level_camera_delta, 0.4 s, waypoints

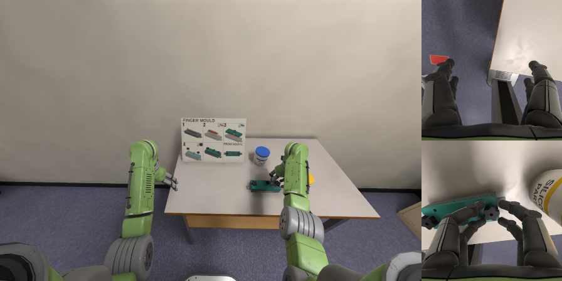R 378 702 428, 0 100 0, 99 0 -16, 22, tips 18 -19 147, 18 19 146, -18 19 146, -18 -19 147. L -244 623 354, 0 100 0, 99 0 14, 126, tips 18 74 147, 18 -74 147, -18 -74 147, -18 74 147. Base. Camera 761, 0 67 74, 100 0 0

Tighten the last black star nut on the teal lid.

R499501500500504500491t500505500i500495500m500495500r500506500 L500500500500500500500 B500500500
